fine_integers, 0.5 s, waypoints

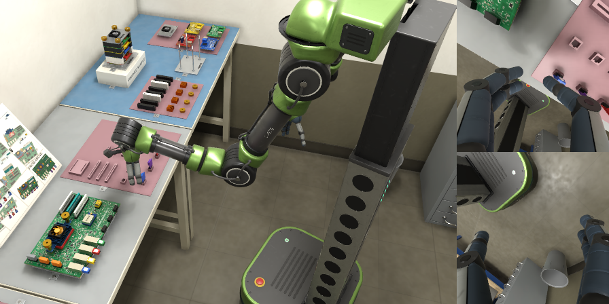R 293 -378 680, -26 18 -95, 83 -46 -31, 126, tips 0 -75 146, 12 74 147, -12 74 147. L 547 382 946, -9 10 -99, 69 -71 -13, 28, tips 0 23 145, 12 -22 146, -12 -22 146. Base. Camera -212 1034 2000, 37 -61 -70, -84 -54 2
29287,-37753,68014,-24565,-14325,1899,12610,0,-7486,14559,1152,7367,14672,-1152,7367,14672,54719,38239,94607,-27900,-11390,618,2834,0,2339,14539,1152,-2221,14647,-1152,-2188,14625,0,0,0

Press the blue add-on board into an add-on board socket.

29288,-37783,67983,-24576,-14326,1894,12610,0,-7483,14560,1151,7360,14675,-1151,7360,14675,57052,32699,92619,-27610,-10078,6028,2864,0,2334,14543,1151,-2209,14652,-1152,-2198,14620,8,7,3
